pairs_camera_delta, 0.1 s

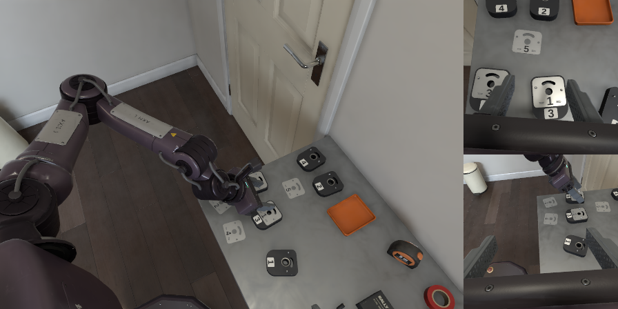R 89 287 496, -36 -38 85, 90 -39 21, 110. L 86 109 824, 63 21 75, 36 78 -52, 63. Camera 865, -5 -54 -84

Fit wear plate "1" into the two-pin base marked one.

R: position x=+0 y=+0 z=+0 rotation rx=+0.1 ry=+0.0 rz=+0.0 | L: position x=+18 y=+30 z=+23 rotation rx=-1.4 ry=-5.3 rz=-3.7
